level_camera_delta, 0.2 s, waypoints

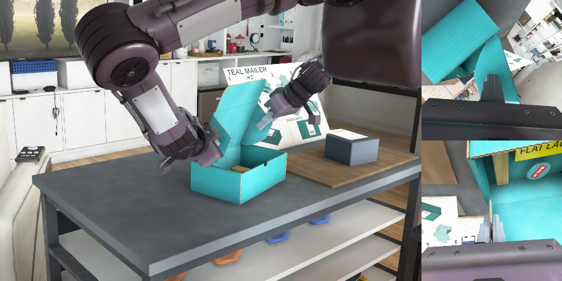R 151 314 1293, -55 71 44, -65 -3 -76, 3. L 16 320 1118, 34 28 90, -56 -71 44, 0. Base. Camera 462, 1 27 96, 100 -2 0

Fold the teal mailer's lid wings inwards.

R508521494503499502501 L509515495500500500500 B500500500
